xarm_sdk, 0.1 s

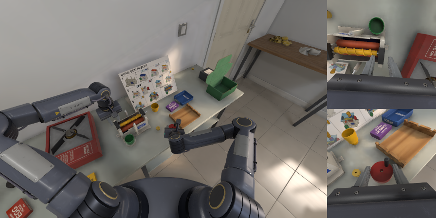R 475 -57 865, 78 2 -62, -5 -100 -9, 55. L 455 276 966, 0 0 -100, -59 81 0, 32. Base. Camera 50 1 1556, 64 0 -77, 0 -100 0
right.set_servo_cartesian([475.1, -56.9, 864.8, -172.0, -51.1, -8.9])
right.set_gripper_position(423)
left.set_servo_cartesian([455.0, 276.4, 965.5, 179.9, -0.2, -143.7])
left.set_gripper_position(249)
base.move(0.0, 0.0, 0.0)

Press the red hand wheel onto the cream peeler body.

right.set_servo_cartesian([483.9, -46.8, 872.4, -163.9, -44.5, -15.8])
right.set_gripper_position(346)
left.set_servo_cartesian([454.9, 276.9, 982.0, 179.8, -0.3, -138.2])
base.move(-0.1, 0.1, 0.0)
